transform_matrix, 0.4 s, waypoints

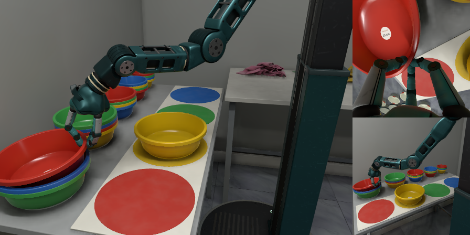R 517 393 126, 15 8 -98, -87 -46 -17, 4, tips 0 -19 152, 5 3 150, -5 3 152. Base. Camera 119 992 495, 22 -89 -40, -97 -24 -1
matrix: 0.468 -0.870 0.154 0.517 -0.884 -0.461 0.082 0.393 0.000 -0.175 -0.985 0.126; gripper: 0.004; thumb: 0.000 -0.019 0.152; index: 0.005 0.003 0.150; middle: -0.005 0.003 0.152
base: 0.000 0.000 0.000

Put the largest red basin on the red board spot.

matrix: 0.469 -0.820 0.328 0.516 -0.883 -0.434 0.177 0.392 -0.002 -0.373 -0.928 0.192; gripper: 0.032; thumb: 0.000 0.012 0.134; index: -0.025 -0.015 0.121; middle: 0.028 -0.017 0.119
